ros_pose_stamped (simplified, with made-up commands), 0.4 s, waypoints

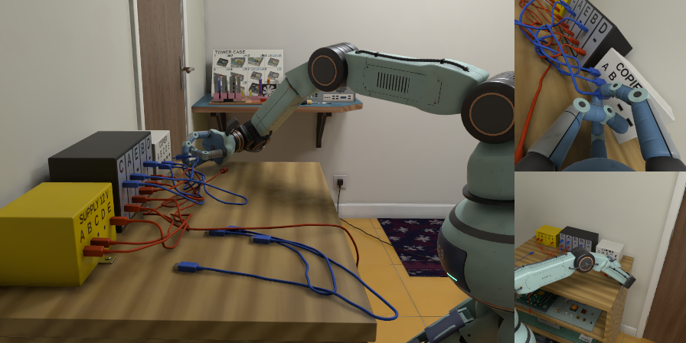R 608 -252 873, 65 75 -7, 75 -63 18, 16, tips 0 28 100, 10 2 143, -10 0 142. Base. Camera 405 944 1160, 2 -96 -26, -100 -2 -1
pose: {position: {x: 0.6083, y: -0.2524, z: 0.8733}, orientation: {x: -0.634, y: -0.362, z: -0.644, w: 0.227}}
gripper: {position: 0.0164}
thumb: {thumb_x: 0.0000, thumb_y: 0.0282, thumb_z: 0.1005}
index: {index_x: 0.0098, index_y: 0.0022, index_z: 0.1427}
middle: {middle_x: -0.0103, middle_y: -0.0003, middle_z: 0.1424}
base: {forward: 0.0000, left: 0.0000, turn_left: 0.000}

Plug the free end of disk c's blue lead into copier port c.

pose: {position: {x: 0.6187, y: -0.2482, z: 0.8656}, orientation: {x: -0.630, y: -0.358, z: -0.651, w: 0.228}}
gripper: {position: 0.0132}
index: {index_x: -0.0080, index_y: -0.0009, index_z: 0.1326}
middle: {middle_x: 0.0077, middle_y: -0.0008, middle_z: 0.1327}
base: {forward: -0.0001, left: 0.0000, turn_left: 0.000}
